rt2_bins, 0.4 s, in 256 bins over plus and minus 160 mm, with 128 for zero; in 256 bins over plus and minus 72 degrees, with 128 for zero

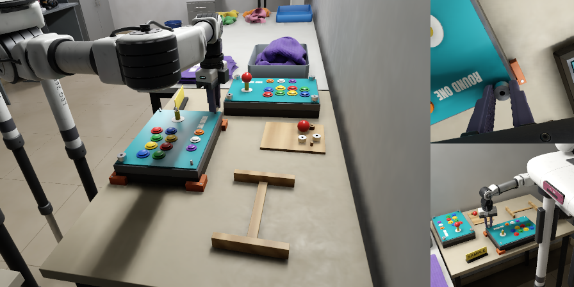R 559 300 79, 0 -1 -100, 9 100 -1, 19. Base. Camera 881 -501 480, -32 79 -52, 94 34 -7

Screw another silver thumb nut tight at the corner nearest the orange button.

0 128 128 124 128 128 125 255 128 128 128
